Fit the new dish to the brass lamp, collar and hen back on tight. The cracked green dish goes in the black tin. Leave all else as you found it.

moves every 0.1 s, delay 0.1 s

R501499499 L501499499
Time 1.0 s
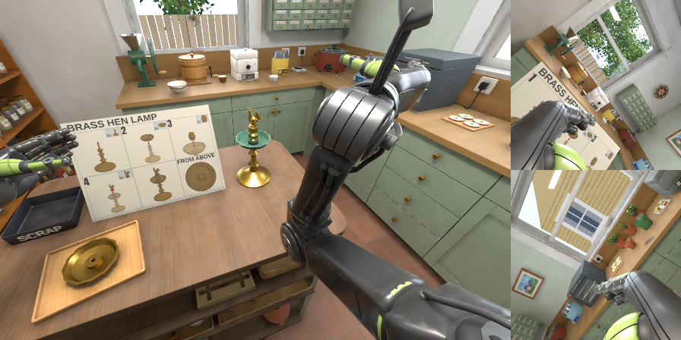C538 R554520347503490599599512499096t515488623i521606624m504606625r487607622l472604602e528597312 L408554333583490555556501417096t515512623i521394624m504394625r487393622l472396602e402615237 E481538

E510508
E535527
E568552
E597573
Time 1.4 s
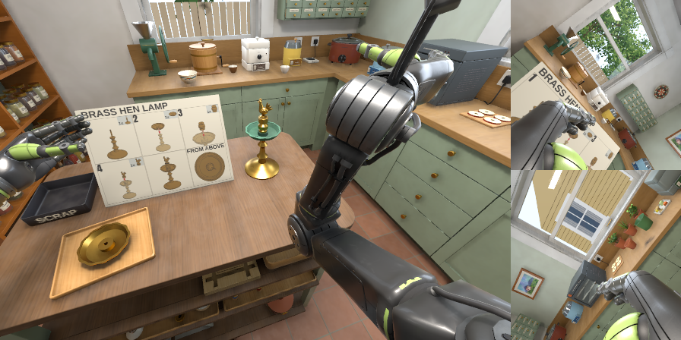C544 R569518340515490598598512486096t515488623i521606624m504606625r487607622l472604602e539595309 L422552345589490544545501411096t515512623i521394624m504394625r487393622l472396602e404613251 E488544

E609583
E602578
E576558
hold
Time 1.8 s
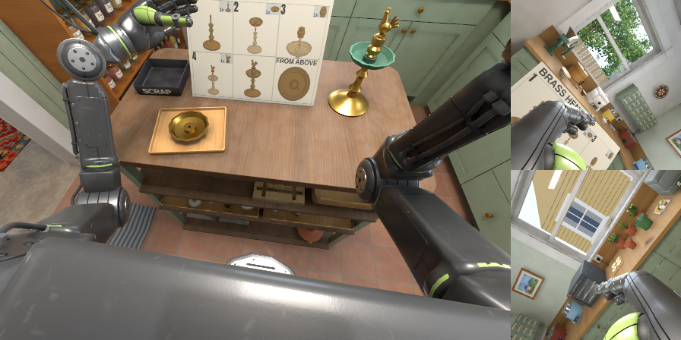C563 R610511306555490583583512446096t515488623i521606624m504606625r487607622l472604602e570588290 L479545373599490503503501400096t515512623i521394624m504394625r487393622l472396602e423606294 E513563

hold
hold
hold
hold
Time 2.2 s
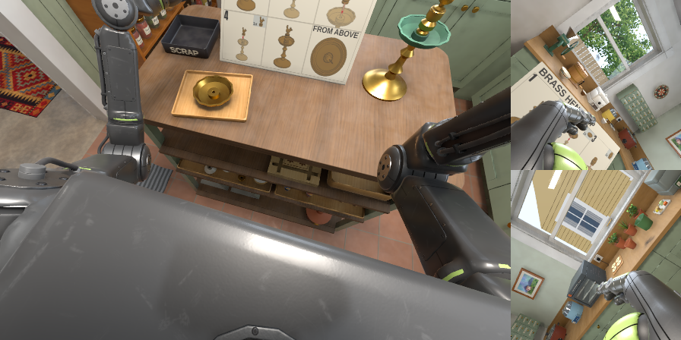C566 R615510300560490579580512441096t515488623i521606624m504606625r487607622l472604602e573587286 L489544375599490496496501400096t515512623i521394624m504394625r487393622l472396602e428605300 E517566

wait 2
E503493
E511471
E521440
E529415
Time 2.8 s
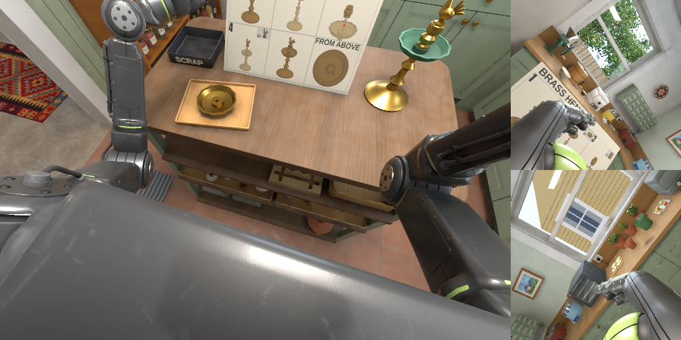C560 R618512294564490577577512438096t515488623i521606624m504606625r487607622l472604602e575589282 L494546373599490492492501400096t515512623i521394624m504394625r487393622l472396602e430607301 E519560

E532406
E528420
E518449
hold
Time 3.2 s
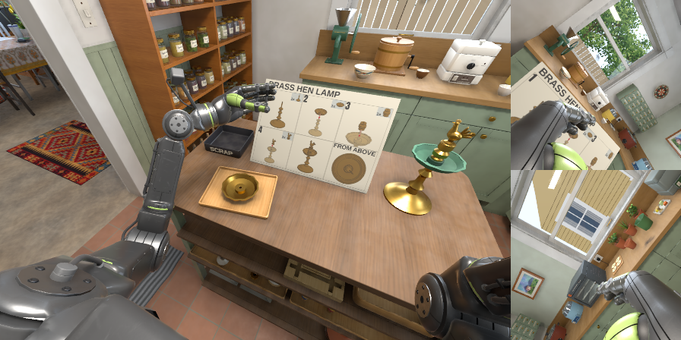C539 R624520274573490568569512428096t515488623i521606624m504606625r487607622l472604602e581597267 L512553368598490480480501402096t515512623i521394624m504394625r487393622l472396602e440615305 E526540

hold
hold
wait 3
L500498498
R500494498e500495500 L500492498e501494500
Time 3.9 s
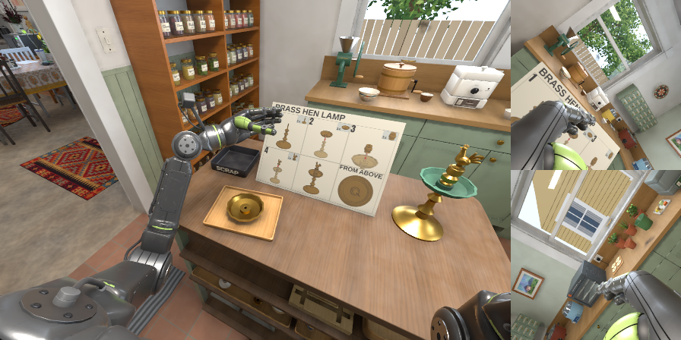C538 R625520272573490567568512428096t515488623i521606624m504606625r487607622l472604602e581597266 L513554368597490479479501402096t515512623i521394624m504394625r487393622l472396602e440616305 E527538

R500485498e500486500 L500484499e501485500
R501478498e500479500 L501478499e500479501
R501477499e500478501 L501477499e500478501
R500479499e500481500 L500479498e500480500
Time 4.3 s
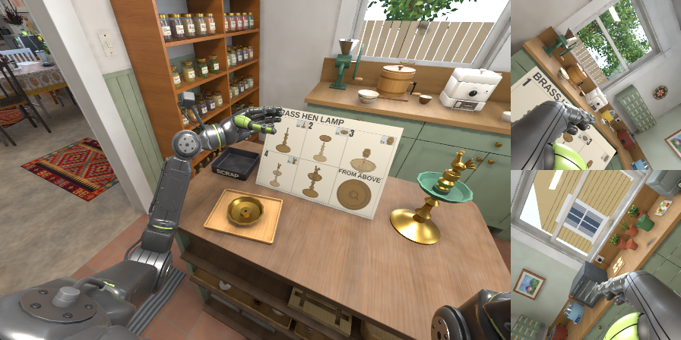C538 R625520272573490567568512428096t515488623i521606624m504606625r487607622l472604602e582595267 L513553368597490479479501402096t515512623i521394624m504394625r487393622l472396602e441614305 E527538

R500485498e499487498 L500484498e500484498
Re499495497
hold
hold
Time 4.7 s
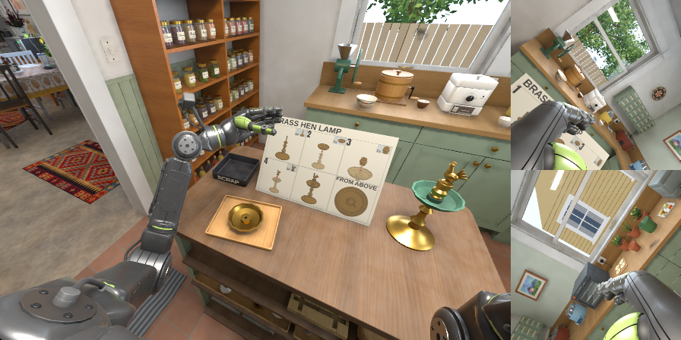C538 R625521272573490567568512428096t515488623i521606624m504606625r487607622l472604602e581598266 L513555367597490479479501402096t515512623i521394624m504394625r487393622l472396602e440616305 E527538

hold
hold
B500500499
B501498491
B502494477
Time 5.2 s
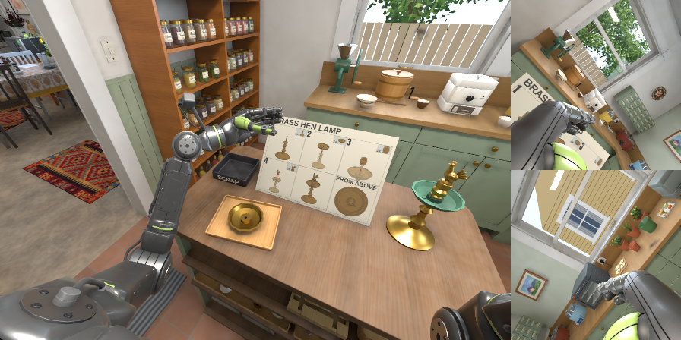C538 R625521272573490567568512428096t515488623i521606624m504606625r487607622l472604602e582598265 L513554367597490479479501402096t515512623i521394624m504394625r487393622l472396602e441616305 E527538

B503489461
B503485449
B504483439
B505482433
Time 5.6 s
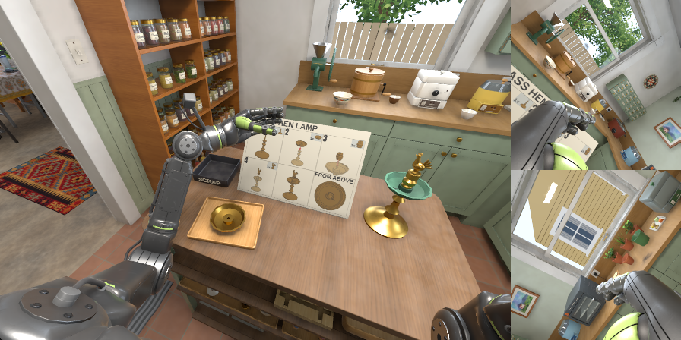C538 R626521272573490567568512428096t515488623i521606624m504606625r487607622l472604602e584598263 L514554367597490479479501402096t515512623i521394624m504394625r487393622l472396602e444616306 E527538

B505481430
B504481431
B504482436
B504485444
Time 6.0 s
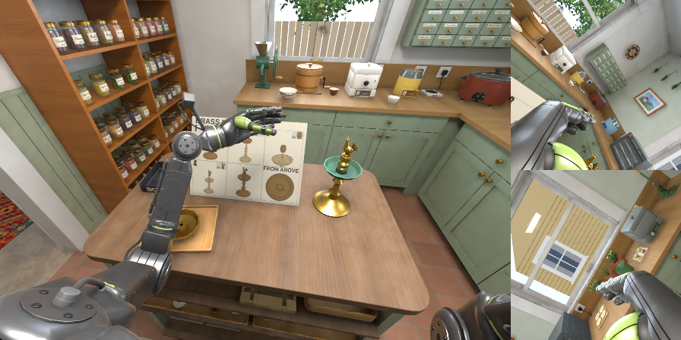C538 R625521272573490567568512428096t515488623i521606624m504606625r487607622l472604602e583598263 L513554367597490479479501402096t515512623i521394624m504394625r487393622l472396602e443616306 E527538

B503488455
B502491469
B501496484
hold
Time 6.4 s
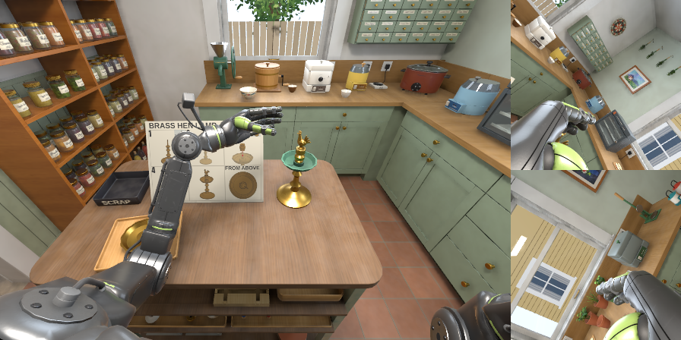C538 R625521272573490567568512428096t515488623i521606624m504606625r487607622l472604602e581598266 L513554367597490479479501402096t515512623i521394624m504394625r487393622l472396602e440616305 E527538

hold
hold
hold
hold
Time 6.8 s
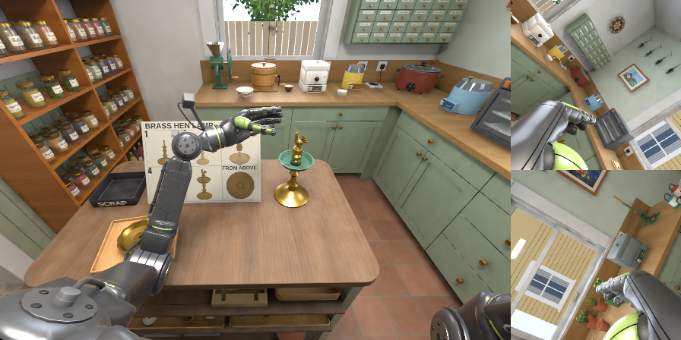C538 R625520272573490567568512428096t515488623i521606624m504606625r487607622l472604602e582598266 L513554367597490479479501402096t515512623i521394624m504394625r487393622l472396602e441616305 E527538

hold
hold
hold
L503496502501499508500t500494501i500506501m500507500r500507500l500505503
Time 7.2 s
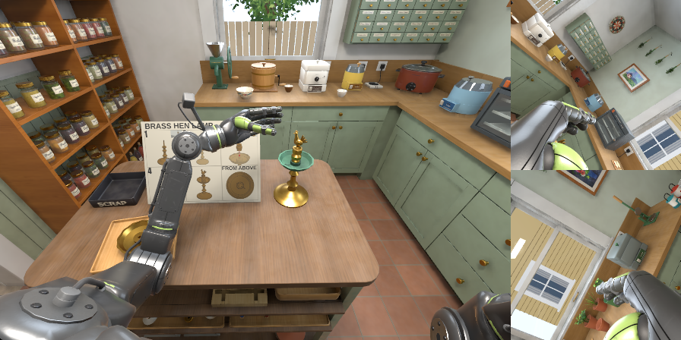C538 R625521272573490567568512428096t515488623i521606624m504606625r487607622l472604602e581598266 L513554367597490479479501402096t515512623i521394624m504394625r487393622l472396602e440616305 E527538

L507493506502499515500t500489501i500512501m500512500r500512500l500509505
L509492508502498518500t500487501i500514501m500512500r500512500l501509504
L509493508502498519500t500487500i500511500m500512500r500512500l501510504
L509493507502498518500t500488500i500511500m500512500r500512500l500508503
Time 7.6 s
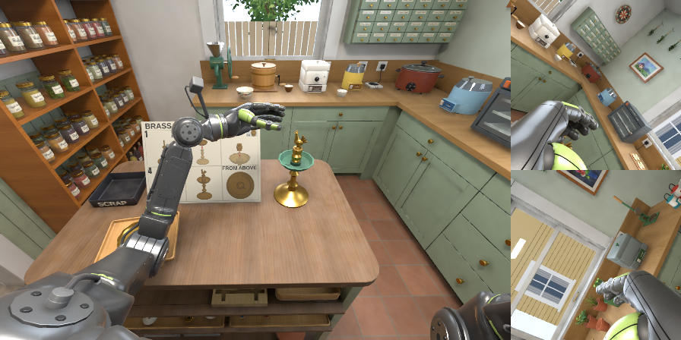C538 R625521272573490567568512428096t515488623i521606624m504606625r487607622l472604602e581598266 L516553371597512481481499402077t515500624i521408626m504406625r487406622l472405607e437604315 E527538

L509494507502498518500t500488500i500511500m500512500r500512500l500510502
L509495507502498519500t500494500i500502500m500501500r500506500l500506501
L510495508502498518500t501482498i500508499m500504499r500504500l500505500
L510496508502498518500t500498500i500503500m500502500r500502500
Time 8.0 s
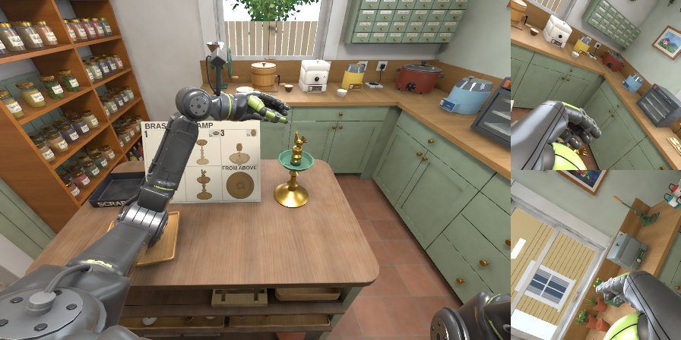C538 R625521272573490567568512428096t515488623i521606624m504606625r487607622l472604602e581598266 L520552375591539484484497401055t515487624i521418626m504416625r488418622l473416610e439591324 E527538

L511497507502498518500t501484498i500512499m500508499
L511498507502498518500t499506500i500499500m500502500
L511499507502498518500t499506500
L511500507503498518500
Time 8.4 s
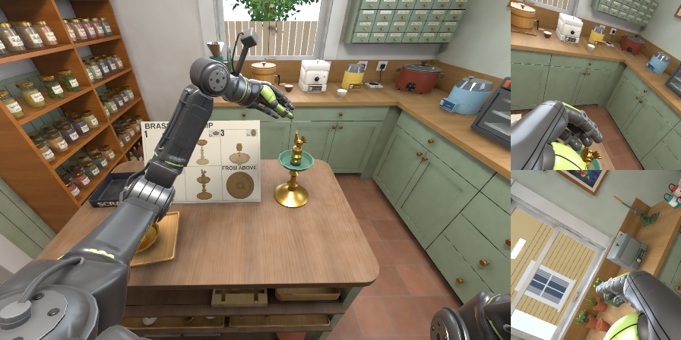C538 R625521272573490567568512428096t515488623i521606624m504606625r487607622l472604602e581598266 L524553379577563488488496401041t515479624i521424625m504422625r488420622l472418610e445578330 E527538

L511501507503498518500
L511502507502498518500
L511503506502498518500
L511504506502498518500
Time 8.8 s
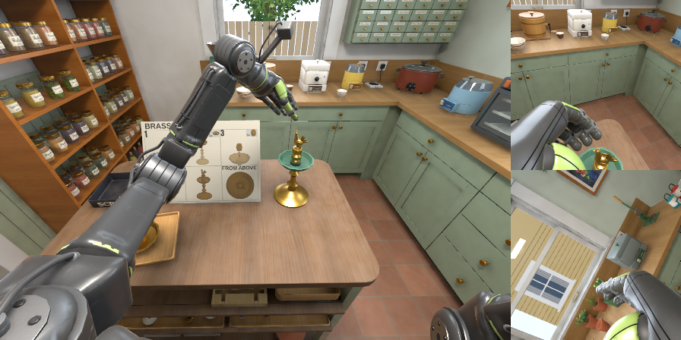C538 R625521272573490567568512428096t515488623i521606624m504606625r487607622l472604602e581598266 L528555383557582492492496400049t514485624i521421625m504421625r488420622l472418610e453568333 E527538

L510505506502498519500
L510506505502498518500
L510507505503498518500
L509509505503499518500
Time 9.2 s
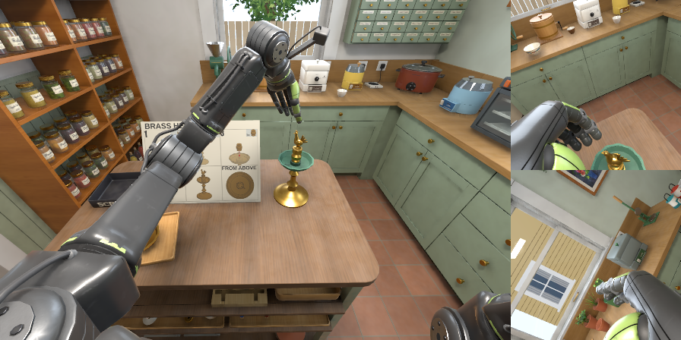C538 R625521272573490567568512428096t515488623i521606624m504606625r487607622l472604602e581598266 L531559387533594496496497400049t514485624i521421625m504421625r488420622l472418610e463558333 E527538

L509510505502499518500
L509511504502498518500
L507511503502498516500
L503507501502499510500
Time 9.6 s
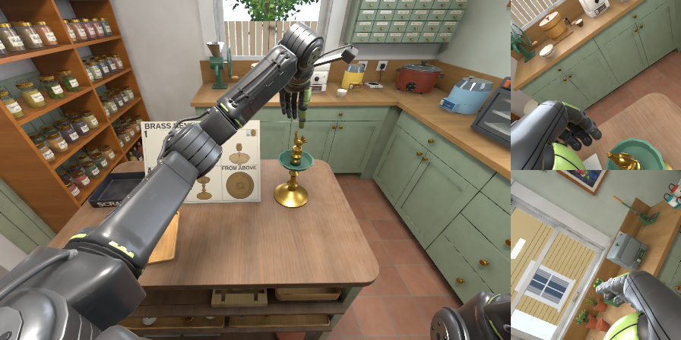C538 R625521272573490567568512428096t515488623i521606624m504606625r487607622l472604602e581597266 L534564390505600499499499400049t514485624i521421625m504421625r488420622l472418610e474553331 E527538

hold
L499499499
hold
L500500499
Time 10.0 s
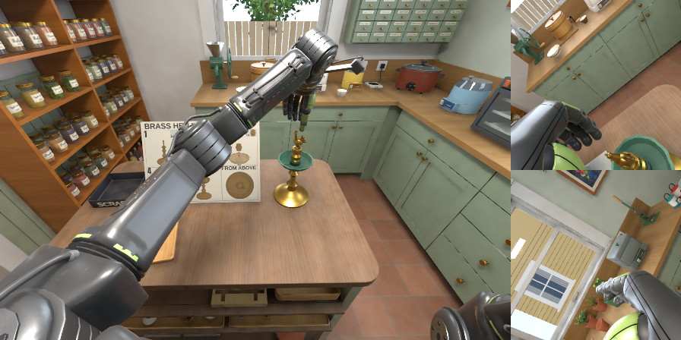C538 R625521272573490567568512428096t515488623i521606624m504606625r487607622l472604602e581597266 L534565390500600500500500400049t514485624i521421625m504421625r488420622l472418610e475552331 E527538

L502504502
L503511505
L504518507
L504523508
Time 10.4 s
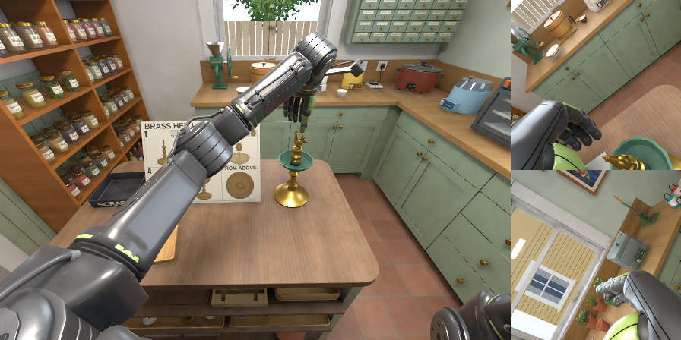C538 R625521272573490567568512428096t515488623i521606624m504606625r487607622l472604602e581598266 L535569392500600500499500400049t514485624i521421625m504421625r488420622l472418610e477554330 E527538

L503525505
L502524502
L510514509500501500500
L520503517500502500500
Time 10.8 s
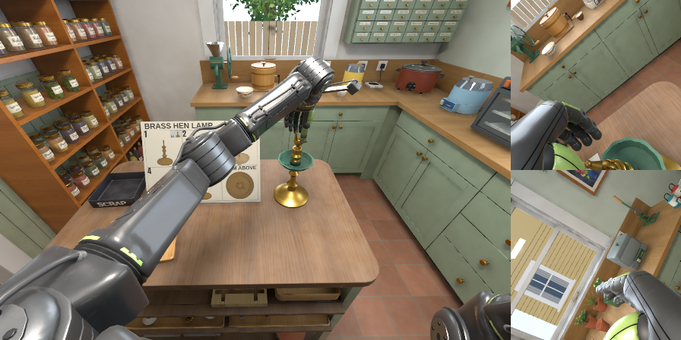C538 R625521272573490567568512428096t515488623i521606624m504606625r487607622l472604602e581597266 L537580395500600500499500400049t514485624i521421625m504421625r488420622l472418610e479558329 E527538

L517498517
L505498513501501500500
L496498511501501500500t502498500
L493499512501501499500
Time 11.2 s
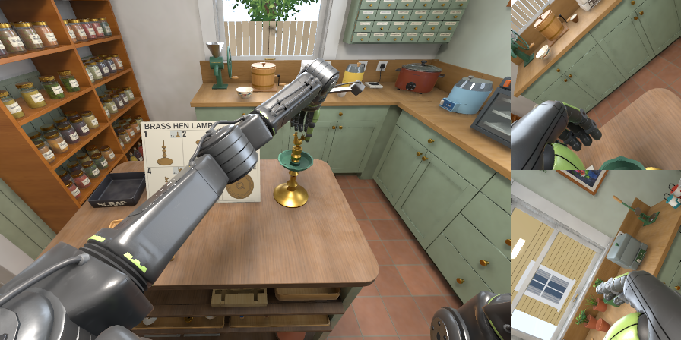C538 R625521272573490567568512428096t515488623i521606624m504606625r487607622l472604602e580598266 L542580403499600500497500400051t514487624i521421625m504421625r488420622l472418610e489551326 E527538

L494499512500501499500
L493500510500501500500t500498500e528473479
L492498505501501500500t500498500e506491495
L488496501501501500500t499498501
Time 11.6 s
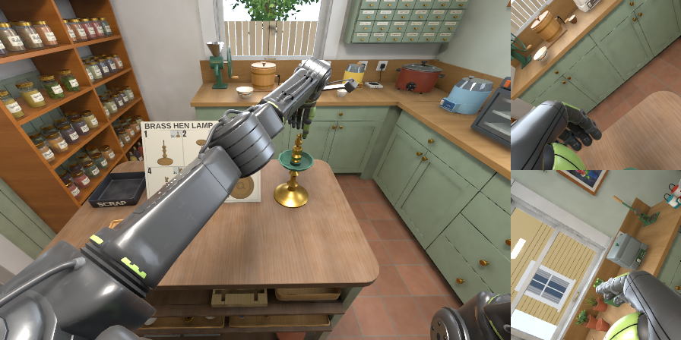C538 R625521272573490567568512428096t515488623i521606624m504606625r487607622l472604602e581598266 L540581408500600499495499400050t516486624i521421625m504421625r488420622l472418610e495543321 E527538

L483500499
L481500498
L483499497500501500500t498500500
L486499496
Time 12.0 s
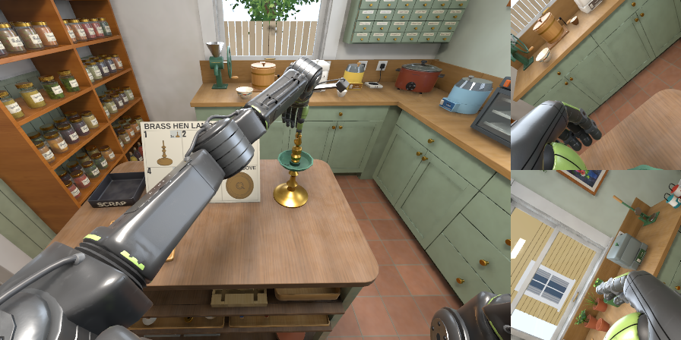C538 R625521272573490567568512428096t515488623i521606624m504606625r487607622l472604602e581598265 L535580408500600500494500400048t517484625i521421625m504421625r488420622l472418610e482552328 E527538

L488498486500502500500t497501499
L489498474500502499500
L498499469500503499500t499503500
L515499470500503500500t499504500
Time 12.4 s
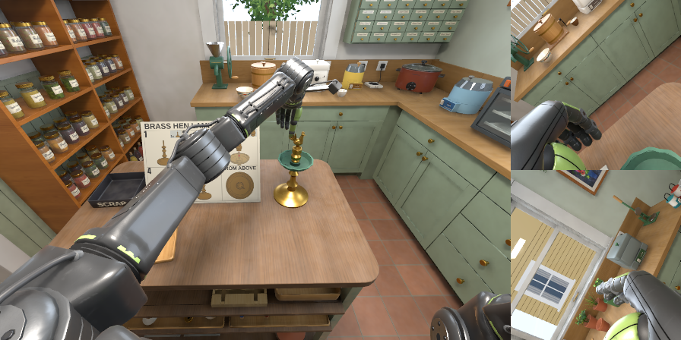C538 R625521272573490567568512428096t515488623i521606624m504606625r487607622l472604602e581598265 L530580403500600501492501400047t514483624i521421625m504421625r488420622l472418610e472558331 E527538

L529499482499503501500t500504500
L536498500499503500500t501504500
L529498513500503500500
L513498518500502500500t503500500
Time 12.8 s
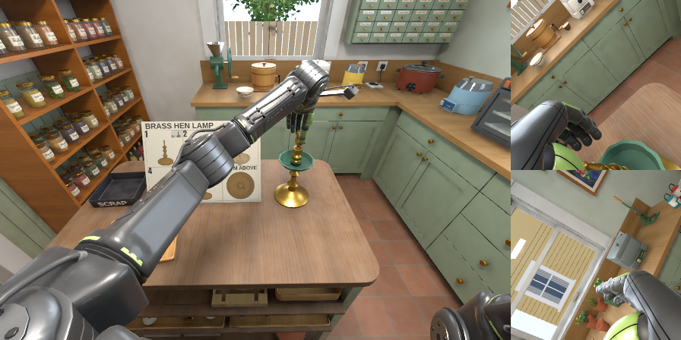C538 R625521272573490567568512428096t515488623i521606624m504606625r487607622l472604602e581598266 L542580398500600500487500401052t512488624i521421625m504421625r488420622l472418610e483556329 E527538

L500499520500502500500
L494499520t502497500
L483499515501502500500
L470498509501502500500t501496500
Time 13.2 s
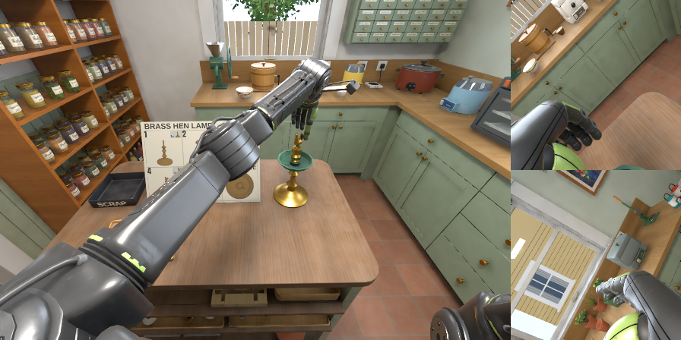C538 R625521272573490567568512428096t515488623i521606624m504606625r487607622l472604602e581598266 L542580407500600499484499401053t516489624i521421625m504421625r488420622l472418610e489548325 E527538

L467500498501502499500
L474499484501502499500t498497500
L484500474500502500500e464521509
L502499468499503500500t498501500
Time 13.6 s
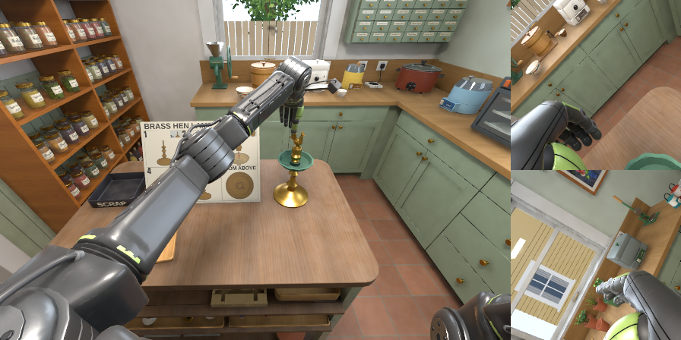C538 R625521272573490567568512428096t515488623i521606624m504606625r487607622l472604602e581598265 L532580405500600501481501402048t517484624i521421625m504421625r488420622l472418610e474557331 E527538

L520499470499503500500
L533499486500503501500t499503501
L535499503500503501500t500504501
L523498515500503500500
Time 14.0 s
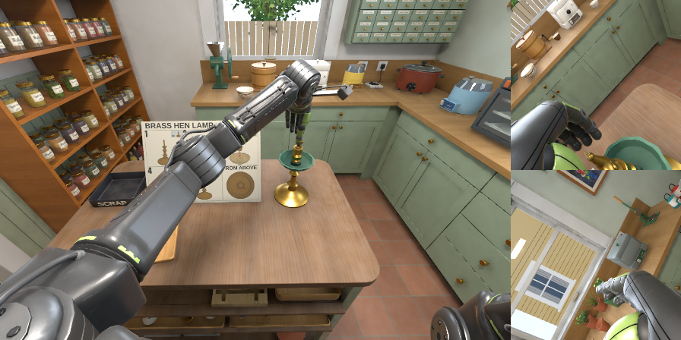C538 R625520272573490567568512428096t515488623i521606624m504606625r487607622l472604602e581597266 L540580396500600500476500403050t513486625i521421625m504421625r488420622l472418610e479558330 E527538

L509498521500502500500t502500500
L499499523500502499500t502499500
L484499520501502499500t502498499
L471499515501502500500t501497499
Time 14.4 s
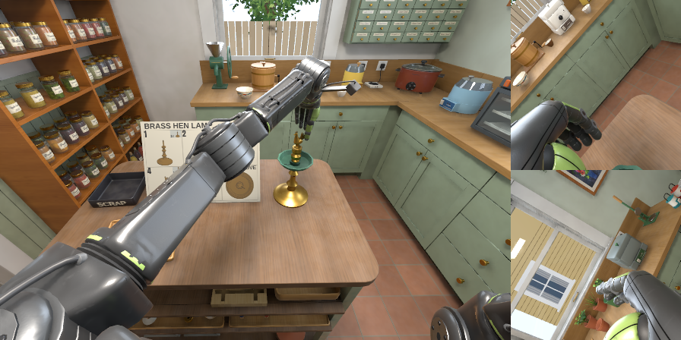C538 R625521272573490567568512428096t515488623i521606624m504606625r487607622l472604602e581597266 L544579405500600499473499404053t515488625i521421625m504421625r488420622l472418610e487549326 E527538

L470499504501502500500
L475499490500502500500t498498500
L480499481500502500500
L493499472500502500500t498501500
